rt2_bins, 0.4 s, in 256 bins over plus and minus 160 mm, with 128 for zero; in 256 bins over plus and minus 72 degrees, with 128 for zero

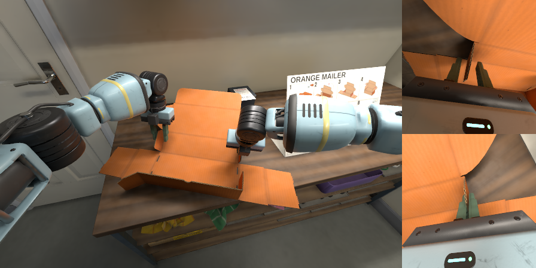R 580 -129 871, 37 -7 -93, -15 -99 2, 2. L 629 177 879, -21 1 -98, -18 -98 2, 34. Base. Camera 194 3 1319, 72 3 -69, 4 -100 0

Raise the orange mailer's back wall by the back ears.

0 123 128 130 127 115 128 252 127 128 127 128 129 128 255 128 128 128
